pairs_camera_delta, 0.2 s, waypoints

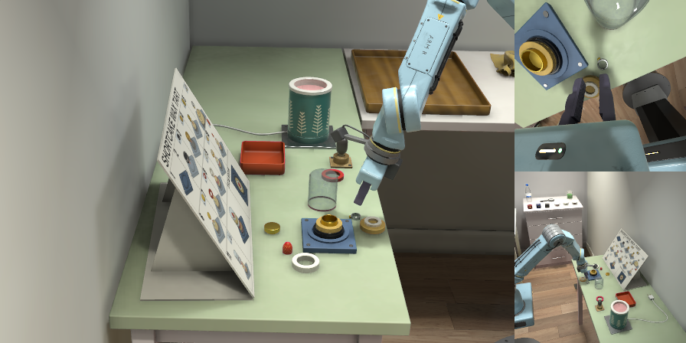R 209 41 1506, -30 80 52, 33 -42 84, 22. Camera 782, 1 -89 -46

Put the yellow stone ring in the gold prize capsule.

position x=+9 y=+4 z=+16 rotation rx=-1.4 ry=+1.8 rz=-3.3
